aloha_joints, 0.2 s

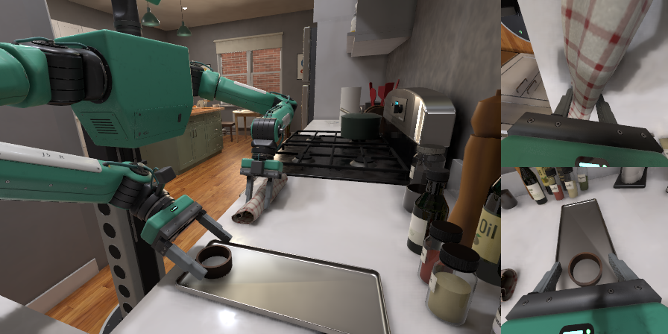R joints 76 70 -122 136 -12 -63 -76, 481 -293 35, 82 5 -57, 6 -100 -1, 92. L joints 69 27 -91 111 70 -63 -5, 469 -41 18, 1 -41 -91, 100 2 0, 44. Torso joints 724. Base. Camera 704 -613 320, -38 87 -30, 92 39 -4
[1.202, 0.464, -1.593, 1.929, 1.224, -1.092, -0.081, 0.40, 1.329, 1.220, -2.129, 2.380, -0.202, -1.100, -1.328, 0.84, 0.724, 0.000, 0.000, 0.000]

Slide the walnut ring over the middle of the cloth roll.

[1.201, 0.464, -1.594, 1.929, 1.220, -1.092, -0.079, 0.35, 1.304, 1.209, -2.131, 2.358, -0.229, -1.097, -1.308, 0.84, 0.724, 0.000, 0.000, 0.000]
